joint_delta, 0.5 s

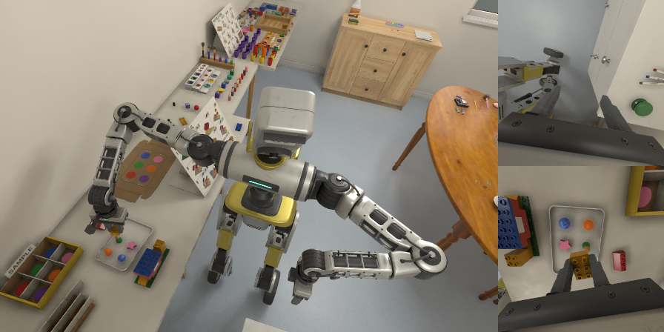R joints 64 101 -88 113 -96 66 -1, 281 -481 896, 1 -1 -100, 25 -97 1, 30. L joints 96 64 -110 141 81 -79 -9, 279 210 947, 0 0 -100, 100 7 0, 74. Torso joints 451. Base. Camera 668 73 1892, -66 -14 -74, -31 95 10

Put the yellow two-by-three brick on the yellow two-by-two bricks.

R462422514717378540932470 B500500500
